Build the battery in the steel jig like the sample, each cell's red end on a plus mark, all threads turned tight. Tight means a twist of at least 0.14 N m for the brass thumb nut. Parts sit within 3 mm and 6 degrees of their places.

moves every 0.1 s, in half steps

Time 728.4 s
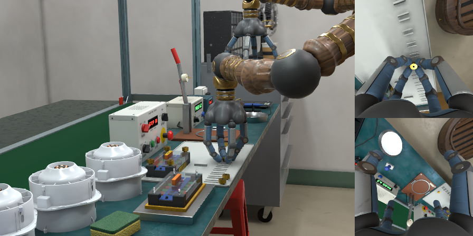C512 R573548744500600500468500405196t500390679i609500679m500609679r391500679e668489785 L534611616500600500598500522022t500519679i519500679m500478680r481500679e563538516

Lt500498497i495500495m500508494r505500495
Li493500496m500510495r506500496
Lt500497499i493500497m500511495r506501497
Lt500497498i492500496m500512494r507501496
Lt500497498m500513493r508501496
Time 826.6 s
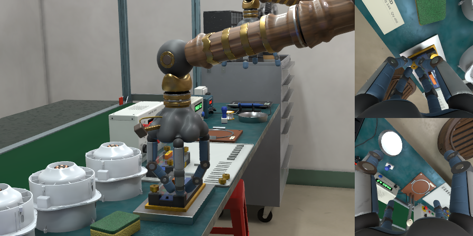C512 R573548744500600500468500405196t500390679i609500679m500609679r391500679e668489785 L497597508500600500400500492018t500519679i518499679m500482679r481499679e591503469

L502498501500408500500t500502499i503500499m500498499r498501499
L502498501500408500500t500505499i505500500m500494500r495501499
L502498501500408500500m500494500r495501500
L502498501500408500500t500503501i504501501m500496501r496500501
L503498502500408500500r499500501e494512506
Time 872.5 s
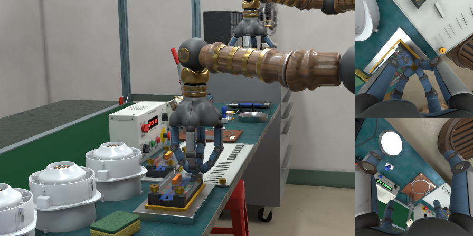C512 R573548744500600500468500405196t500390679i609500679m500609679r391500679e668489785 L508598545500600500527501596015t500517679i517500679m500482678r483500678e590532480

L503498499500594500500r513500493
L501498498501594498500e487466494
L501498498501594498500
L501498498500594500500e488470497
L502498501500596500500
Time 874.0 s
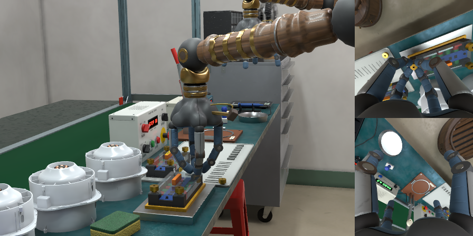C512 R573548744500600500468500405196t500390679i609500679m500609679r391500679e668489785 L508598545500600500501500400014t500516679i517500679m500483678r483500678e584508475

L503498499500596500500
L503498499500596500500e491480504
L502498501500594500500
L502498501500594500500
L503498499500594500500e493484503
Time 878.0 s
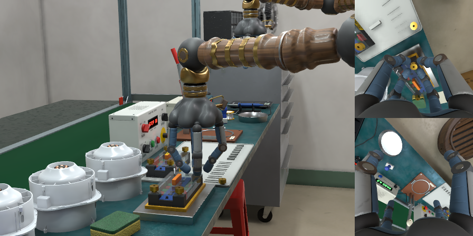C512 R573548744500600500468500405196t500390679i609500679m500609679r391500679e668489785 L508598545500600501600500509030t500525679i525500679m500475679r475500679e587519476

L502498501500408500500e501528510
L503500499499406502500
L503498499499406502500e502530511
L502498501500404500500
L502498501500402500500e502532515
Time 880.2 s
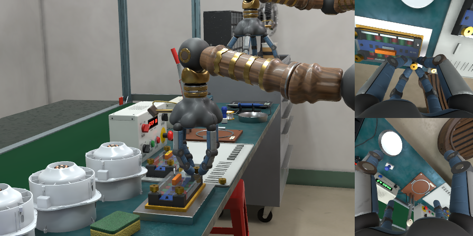C512 R572548744500600500468500405196t500390679i609500679m500609679r391500679e668489785 L508598545500600500442500581025t500525679i520500680m500480679r481500680e592542484

L503498499500526500500i496500499r506500499
L502498501500546500500t500496498i495500497m500506498r505500497e490478494
L502498501500572500500t500492496i490501494m500511495r509500494
L503498499500590500500t500489495i485501491m500515492r513499491e487462487
L503498499500596500500t500493497m500512494
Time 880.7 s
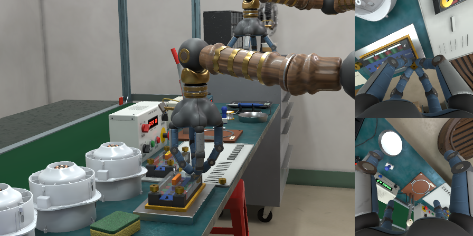C512 R572548744500600500468500405196t500390679i609500679m500609679r391500679e668489785 L508598545500600499500501600015t500519677i518499679m499485677r484502678e591535481

L502496501502598501500e489462488
L502496501503598499500m501511494r512498494
L503496502501598498500e485464493
L503496502500596500500
L503496502500594500500e486466496
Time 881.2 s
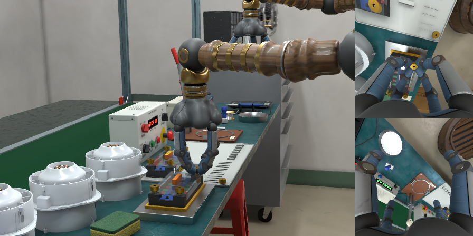C512 R572548744500600500468500405196t500390679i609500679m500609679r391500679e668489785 L508598545500600500581500558015t500519677i518498679m499484678r484501678e588525478

L503496502500594500500i486502493
L504496500500594500500e487470499
L504496500500592500500
L504496500501592498500e488474500
L504496500501594498500m502512493
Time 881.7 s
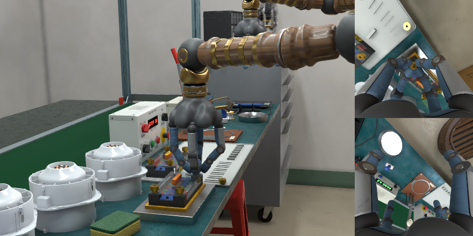C512 R572548744500600500468500405196t500390679i609500679m500609679r391500679e668489785 L508598545500600500596500472015t500519677i518498679m499484678r484501678e586517476

L504496500500594500500e486474503
L504496500500592500500
L504496500500592500500e489476502
L506496499500594500500
L506496499500594500500r513498493e489476502
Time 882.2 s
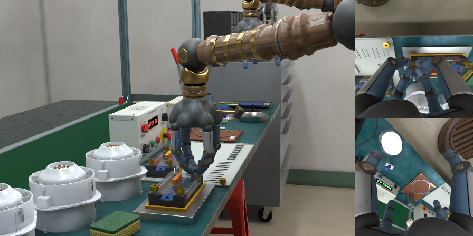C512 R572548744500600500468500405196t500390679i609500679m500609679r391500679e668489785 L508598545500600500537501407015t500519677i517498679m499484678r484501678e585510475

L504498498500592500500
L504496498500592500500r512498493
L504496498498592499500e491480504
L504498498499594502500r513497493
L504496498499594502500i487502493e491480504
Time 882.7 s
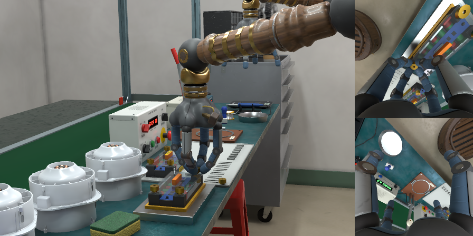C512 R573548744500600500468500405196t500390679i609500679m500609679r391500679e668489785 L508598545500600500457500410015t500519677i517498679m499484677r484501678e583505475

L502496497500592500500m502512494
L502498497500592500500e489484507
L502496497500592500500
L501496498500594500500
L501498498499594502500e492486505
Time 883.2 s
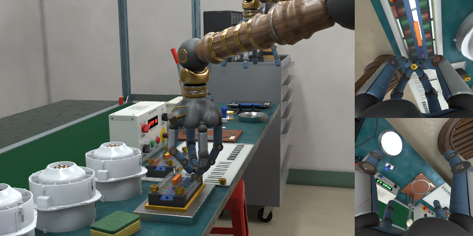C512 R573548744500600500468500405196t500390679i609500679m500609679r391500679e668489785 L508598545501600500403501478015t500519677i517499679m499485678r484501678e582500476

L501496498499592502500
L501496498500592500500
L501498498500594500500e491488506
L500496500500572500500
L500496500500532500500
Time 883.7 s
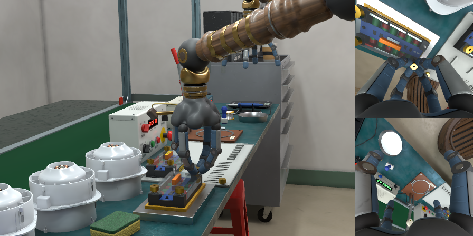C512 R573548744500600500468500405196t500390679i609500679m500609679r391500679e668489785 L508598545501600500420501560015t500519677i517499679m499485678r484501678e580496476

hold
hold
L503496499502496501500t500496498i490501494m501509495r510498494
L503496499500488500500t500499499i497500498m500503498r503499498
L502496501500456500500t500501500i501500500m500499500r499500500
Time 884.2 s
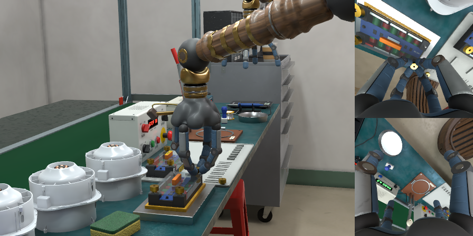C512 R573548744500600500468500405196t500390679i609500679m500609679r391500679e668489785 L508598545500600500415500553016t500520677i519499679m500484678r483501678e581496476

L502496501499422502500t500501500m500499500r499500500e499508502
L503496499499408502500t500502500i501500500m500498500r498500500
L502498501500406500500t500502500i502500500m500498500r498501500e498514503
L502498501500406500500t500503499i503500499m499497499r498501499
L503498499500408500500t500502500e497516505
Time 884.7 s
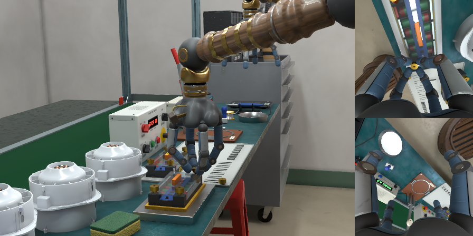C512 R573548744500600500468500405196t500390679i609500679m500609679r391500679e668489785 L508598545500600500405500467023t500523677i521499679m499481678r480501678e582500476

L503500499500408500500t500501501i504500500m500496500r496500500
L502498501500406500500t500499501m501496501e497514505
L502498501500406500500
L502498501500408500500t500500501r498499500
L503500499500408500500t500501501m500498501r499499500e500520504
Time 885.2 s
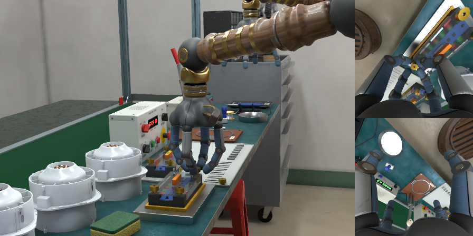C512 R573548744500600500468500405196t500390679i609500679m500609679r391500679e668489785 L508598545500600500467500406027t500523678i524499679m500477678r476501679e583504475

L503498499500406500500
L502498501500406500500t500501500i500501500e500518504
L502498501500408500500
L501498498500408500500
L503498499500406500500e498520506
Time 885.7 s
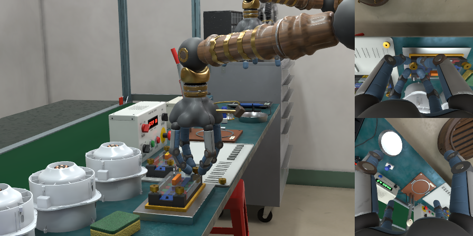C512 R573548744500600500468500405196t500390679i609500679m500609679r391500679e668489785 L508597545500600500547500411029t500524679i524500679m500475679r476500679e585510475

L503500499500406500500
L502498501500408500500
L502498501500408500500e500524507
L502500501500406500500
L500498500500406500500
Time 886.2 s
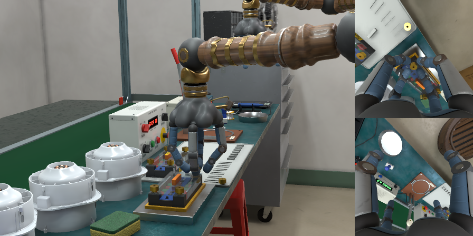C512 R573548744500600500468500405196t500390679i609500679m500609679r391500679e668489785 L508598545500600500600500492029t500524679i524500679m500475679r476500679e586516476

L503498499500408500500e502526508
L503498499500408500500
L502498501500406500500e501528510
L502500501500406500500
L503498499500408500500e502530511
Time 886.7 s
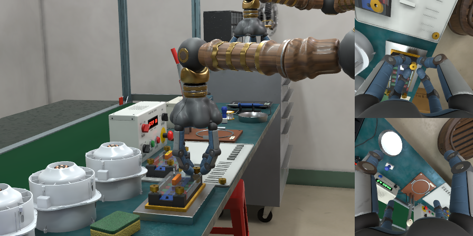C512 R573548744500600500468500405196t500390679i609500679m500609679r391500679e668489785 L508598545500600501568499574029t500524679i524500679m500475679r476500679e588525478

L503498499500406500500
L502498501499404502500e502532515
L503500499497404501500
L502498501500402500500e503536518
L502500501500402500500
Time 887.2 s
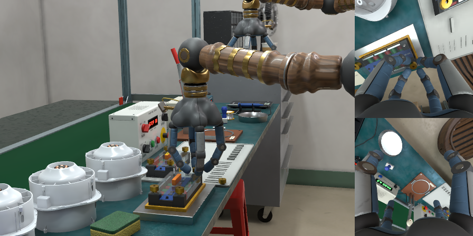C512 R573548744500600500468500405196t500390679i609500679m500609679r391500679e668489785 L508598545500600500490500599029t500524679i524500679m500475679r476500679e591534481

L501498498500402500500e502536520
L503498499500418500500
L503498499499458502500
hold
hold
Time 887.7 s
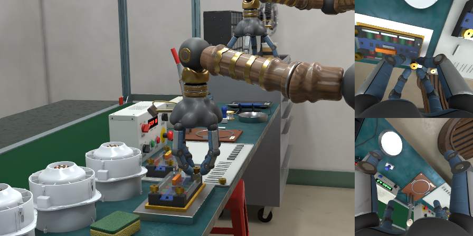C512 R573548744500600500468500405196t500390679i609500679m500609679r391500679e668489785 L508598545500600500438500578029t500524679i524500679m500475679r476500679e592541484

Lt500499500i498500500m500502500r501500500
L502500501500502500500t500496500i495500500m500505500r504500500
L502500501500506500500i495500500
L502498501500510500500t500496500i494500500m500506500r505500500
L500498500500520500500t500496500i494500499m500506499r505500500
L502498501500536500500t500496500i499500499m500506499r505500500e489480495
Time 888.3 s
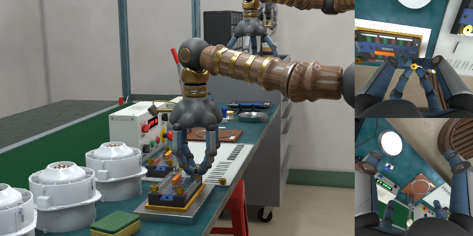C512 R573548744500600500468500405196t500390679i609500679m500609679r391500679e668489785 L508598545500600500445500584019t500520679i519500680m500482679r481500679e592540483

L502498501500560500500t500501500m500501499r505500500
L503498499500584500500t500499499i495500498m500503499r502500499e489464488
L503498499500594500500t500495497i490500496m501508496r506499496
L500498500500594500500t500491496i485500493m501513493r511499493e488464490
L502498501500596500500t500491495i484501492m501514492r513499492
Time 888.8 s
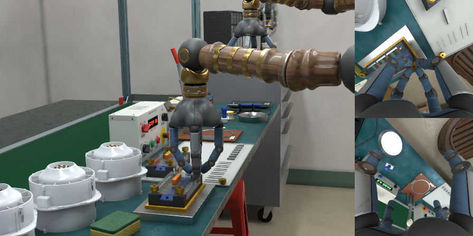C512 R573548744500600500468500405196t500390679i609500679m500609679r391500679e668489785 L508598545500600500510500599016t500518678i518499679m499483679r483501679e589531480

L503496499501596498500t500492496e486462491
L503496499501594498500
L502496501500594500500r512500493e487464494
L502496501502596501500
L502496501500596500500
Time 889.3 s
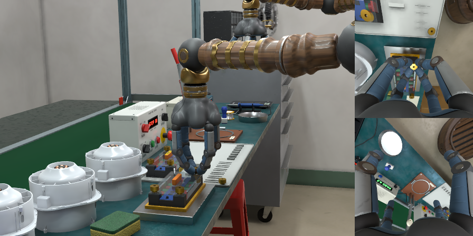C512 R572548744500600500468500405196t500390679i609500679m500609679r391500679e668489785 L508598545500600500590500543015t500518678i517499679m499484679r483501678e587521477

L503496499500596500500e487470499
L502496501500596500500
L502496501500594500500e487472501
L503496499500594500500
L503496499500596500500e490476501
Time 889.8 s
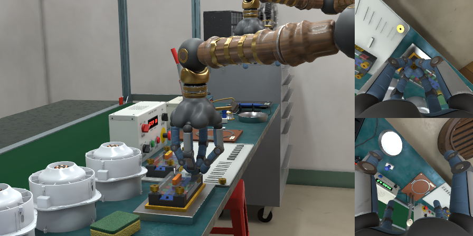C512 R572548744500600500468500405196t500390679i609500679m500609679r391500679e668489785 L508598545500600500589500454015t500518678i517499679m499484678r483501678e585514476

L503496499500596500500
L503496499500596500500e489476502
L503496499500596500500
L503498499500594500500r512499494e488478504
L503496499500592500500
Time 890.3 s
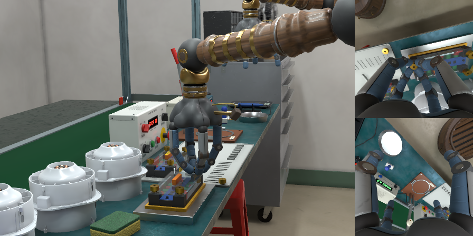C512 R573548744500600500468500405196t500390679i609500679m500609679r391500679e668489785 L508598545500600500525500403014t500518678i517499679m498484678r483501678e584507475

L503496499499592502500
L503498499499592502500e490480505
L503496499500590500500
L503496499500590500500
L503498499500592500500e489484507
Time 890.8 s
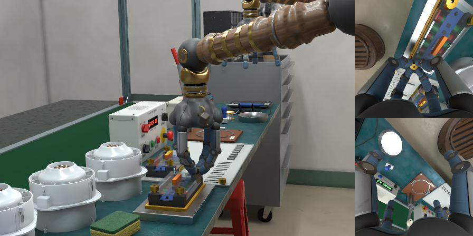C512 R573548744500600500468500405196t500390679i609500679m500609679r391500679e668489785 L508598545500600500434500425015t500518678i517499679m498484678r483501679e582503475

L503496499500592500500
L503496499500590500500
L502498501500590500500e492486505
L502498501500592500500
L503496499500592500500
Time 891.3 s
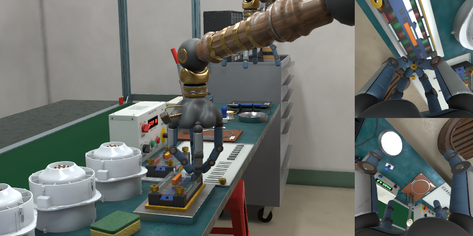C512 R573548744500600500468500405196t500390679i609500679m500609679r391500679e668489785 L508598545500600500400500496015t500518678i517499679m499484678r483501678e581498476

L501496498502590501500t499492496i485502492m501513493r511498494e492486505
L501498498502586501500
L502496501500556500500
hold
Lt499493496i487501492m501511494r509499495
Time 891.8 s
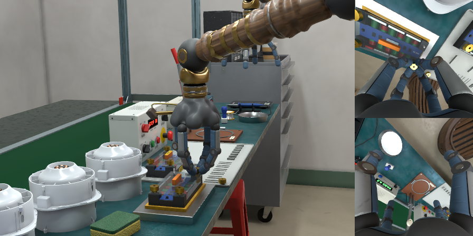C512 R572548744500600500468500405196t500390679i609500679m500609679r391500679e668489785 L508598545500600500420500561014t500518678i517500679m499484678r483500679e580496476

Lt499494497i489501494m501509495r508499496
Lt499494497
Lt499494497
L503496499t499494497
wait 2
L502494501500498500500t499497499i494500497m500505498r504500498
L502494501500488500500t500499500i499500500m500501500r501500500
L502494501500456500500t500501500i501500500m500499500r499500500
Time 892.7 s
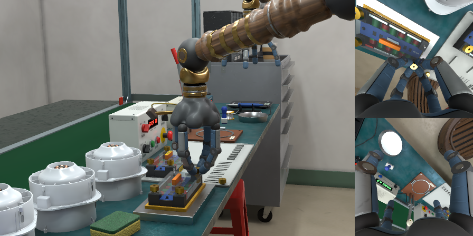C512 R572548744500600500468500405196t500390679i609500679m500609679r391500679e668489785 L508598545500600500418500557016t500518679i518500679m499483679r482500679e580496476

L503496499500422500500t500502499i501500499m500499499r498500499e499506502
L503496499499408502500t500502499i502500499m500498499r498500499
L502498501499408502500t500502500i502500500m500497500r497500500
L502500501500408500500t500505500i505500500m500494500r495500500e502518501
L503500499500406500500t500504500
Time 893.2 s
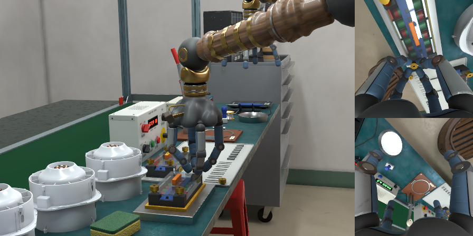C512 R573548744500600500468500405196t500390679i609500679m500609679r391500679e668489785 L508597545500600500401500486022t500521679i521500679m499480679r479500679e581499476

L503498499500406500500m501496500e498514503
L502498501500406500500
L502496501500408500500
L502498501500408500500e501516503
L502500501500406500500
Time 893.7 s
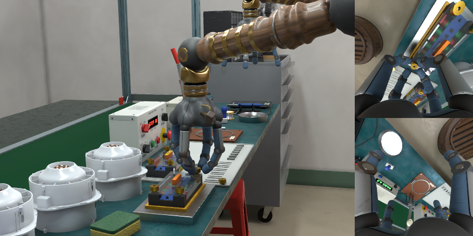C512 R573548744500600500468500405196t500390679i609500679m500609679r391500679e668489785 L508597545500600500450500413030t500525678i524500679m500475679r475500679e583503475

L502498501500406500500e500520504
L503498499500408500500
L503498499500408500500e501516503
L502500501500408500500
L502498501500406500500
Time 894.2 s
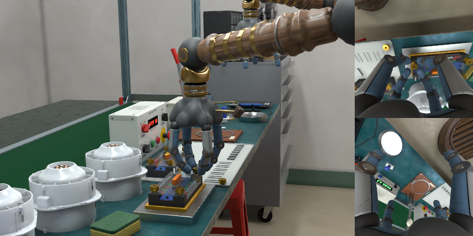C512 R573548744500600500468500405196t500390679i609500679m500609679r391500679e668489785 L508597545500600500546500411030t500525678i524500679m500475679r475500679e584509475

L503498499500406500500e501524506
L503498499500408500500
L500498500500408500500e497520508
L502500501500406500500
L502498501500406500500
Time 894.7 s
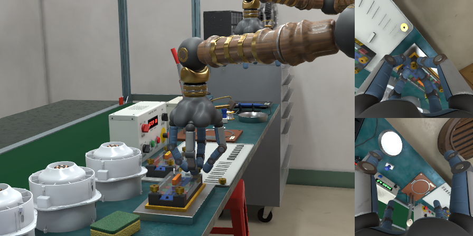C512 R573548744500600500468500405196t500390679i609500679m500609679r391500679e668489785 L508597545500600500598500482030t500525678i524500679m500475679r475500679e586515476

L503498499500408500500e503526507
L503500499500408500500
L502498501500408500500e501526510
L502498501500408500500
L503498499500406500500e502530511
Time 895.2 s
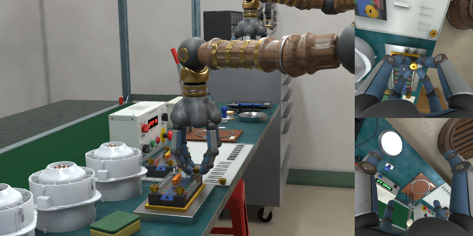C512 R573548744500600500468500405196t500390679i609500679m500609679r391500679e668489785 L508597545500600500575500566030t500525678i524500679m500475679r475500679e588523477

L503500499500404500500
L503498499499404502500e501530513
L502498501499404502500
L502498501500404500500e501534517
L502500501500402500500
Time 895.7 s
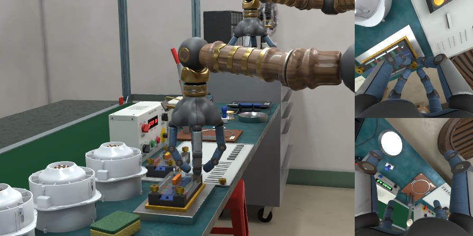C512 R573548744500600500468500405196t500390679i609500679m500609679r391500679e668489785 L508597545500600500491500600030t500525678i524500679m500475679r475500679e590532480

L503498499500402500500e502536520
L503498499500418500500
L500498500500458500500
L502500501
L503498499497500501500
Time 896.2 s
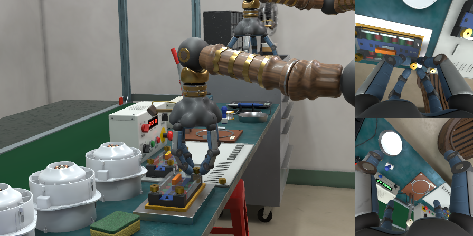C512 R573548744500600500468500405196t500390679i609500679m500609679r391500679e668489785 L508597545500600501438500579030t500525678i524500679m500475679r475500679e591539483

hold
hold
L500498500t500496500i496500500m500504500r504500500
L500498500500502500500i495500500m500505500r505500500
L501498498500506500500t500496500i495500500m500505500r505500500
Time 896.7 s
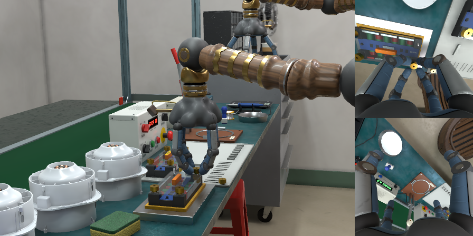C512 R573548744500600500468500405196t500390679i609500679m500609679r391500679e668489785 L508597545500600500439500579025t500522678i522500679m500477679r478500679e591539483

L503498499500510500500t500496500i494500500m500505500r505500500
L503498499500520500500t500496500i495500500m500505500r505500500
L502498501502534501500t500501501i499500500m500505500r505500500e493482496
L502500501502560501500t500501500m500503500r501500500
L503500499500584500500t500496498i492500496m500506496r506500496e488466490
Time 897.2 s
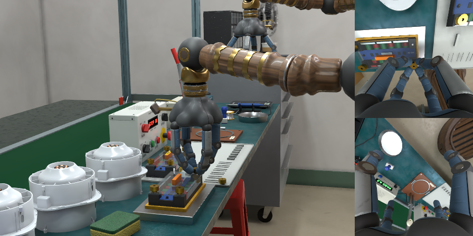C512 R573548744500600500468500405196t500390679i609500679m500609679r391500679e668489785 L508597545500600500466500594019t500520679i519500680m500482680r482500680e591535481

L500498500500594500500t500492496i487500494m500510494r511500494
L500498500500596500500t500490495i484501492m501514492r514500492e486464491
L503496499500596500500r514499492
L503496499500596500500e488464493
L503496499501596498500m502512493
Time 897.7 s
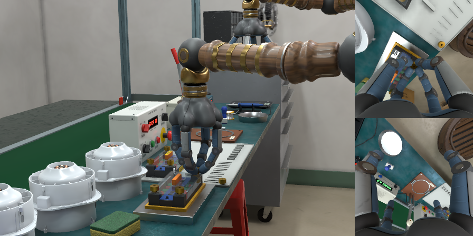C512 R572548744500600500468500405196t500390679i609500679m500609679r391500679e668489785 L508598545500600500547500589014t500518678i517499679m499484679r483501678e588525478

L502496501500596500500i485501492r513499493e486466496
L502496501502594501500m501512493
L502496501500594500500e489472498
L502496501500596500500
L502496501500596500500e488472500
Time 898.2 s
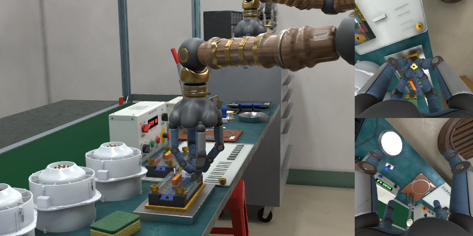C512 R572548744500600500468500405196t500390679i609500679m500609679r391500679e668489785 L508598545500600500600500506014t500518678i517499679m499484678r483500679e586517476

L503496499500596500500
L503496499500596500500e487474501
L503496499500594500500
L503496499500594500500e489476502
L503496499500596500500
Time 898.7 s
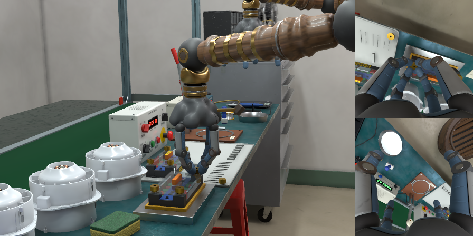C512 R572548744500600500468500405196t500390679i609500679m500609679r391500679e668489785 L508598545500600500565500424014t500518678i517499679m499484678r483500679e584510475

L503496499500594500500
L503496499500592500500e487478506
L503496499500590500500
L503496499499590502500
L503496499499592502500e490482505
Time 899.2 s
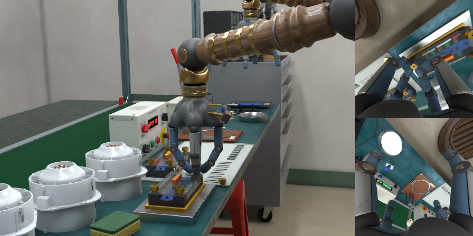C512 R573548744500600500468500405196t500390679i609500679m500609679r391500679e668489785 L508598545500600500481500402014t500518678i517499679m499484679r483500679e583505475

L503496499500592500500
L503496499500590500500e489484507
L502498501500590500500
L503496499500592500500e489482507
L501496498500592500500
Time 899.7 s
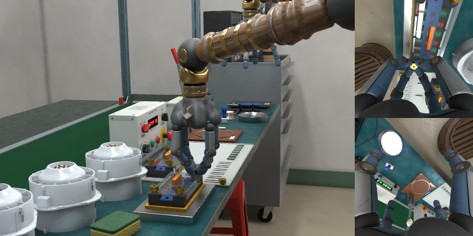C512 R573548744500600500468500405196t500390679i609500679m500609679r391500679e668489785 L508598545500600500412500453014t500518678i517499679m499484678r483500679e581499476

L500496500500590500500
L503496499502590501500m502512494r513498493e491488506
L503498499502592501500
L503496499500592500500
L502496501500588500500e491488506
